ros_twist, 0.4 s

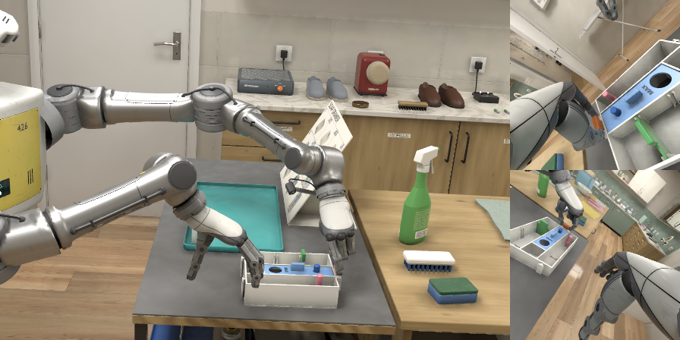R 712 -63 133, 1 1 -100, 93 37 2, 104, tips 9 -10 133, 25 112 135, 7 113 135, -11 113 131. L 862 209 71, 20 8 -98, -48 87 -3, 13, tips 15 -30 133, 16 -71 135, 7 -48 67, -11 -47 60. Base. Camera 1211 -1119 760, -37 87 -33, 91 41 6

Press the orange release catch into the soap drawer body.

right_twist: {linear: {x: -0.001, y: 0.000, z: 0.001}, angular: {x: 0.00, y: 0.00, z: 0.00}}
right_gripper: {position: 0.104}
right_thumb: {thumb_x: 0.000, thumb_y: 0.000, thumb_z: 0.000}
right_index: {index_x: 0.000, index_y: 0.000, index_z: 0.000}
right_middle: {middle_x: 0.000, middle_y: 0.000, middle_z: 0.000}
right_ring: {ring_x: 0.000, ring_y: 0.000, ring_z: 0.000}
left_twist: {linear: {x: 0.000, y: 0.000, z: 0.005}, angular: {x: 0.00, y: 0.00, z: 0.00}}
left_gripper: {position: 0.000}
left_thumb: {thumb_x: 0.000, thumb_y: 0.000, thumb_z: 0.000}
left_index: {index_x: 0.000, index_y: 0.000, index_z: 0.000}
left_middle: {middle_x: 0.000, middle_y: 0.000, middle_z: 0.000}
left_ring: {ring_x: 0.000, ring_y: 0.000, ring_z: 0.000}
cmd_vel: {linear: {x: 0.000, y: 0.000}, angular: {z: 0.000}}
